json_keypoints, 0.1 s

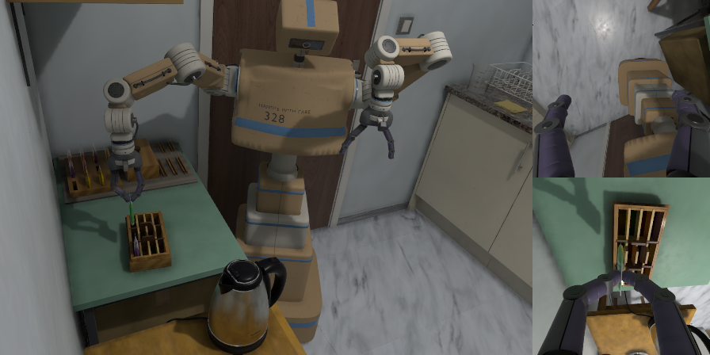R 456 -479 175, 11 7 -99, -34 94 3, 0, tips 0 -7 145, 0 6 146. L 352 209 339, 0 0 -100, 0 -100 0, 126, tips 0 75 146, 0 -74 147. Base. Camera 1469 -153 937, -84 5 -54, 0 99 10
{"right": {"points": [443.7, -487.4, 294.3, 459.7, -487.9, 175.0, 453.0, -469.1, 175.7], "thumb": [0.0, -6.5, 145.5], "index": [0.0, 6.5, 146.4]}, "left": {"points": [352.4, 209.0, 458.5, 352.2, 136.0, 338.5, 352.2, 282.1, 338.6], "thumb": [0.0, 74.6, 146.0], "index": [0.0, -74.0, 146.6]}, "base": [0.0, 0.0, 0.000]}

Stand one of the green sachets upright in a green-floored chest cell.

{"right": {"points": [454.8, -479.2, 294.4, 472.5, -478.6, 175.3, 466.0, -459.8, 176.1], "thumb": [0.0, 15.4, 133.0], "index": [0.0, -25.9, 125.0]}, "left": {"points": [352.6, 209.1, 458.5, 352.2, 136.0, 338.5, 352.2, 282.1, 338.6]}, "base": [-0.1, -0.1, 0.000]}
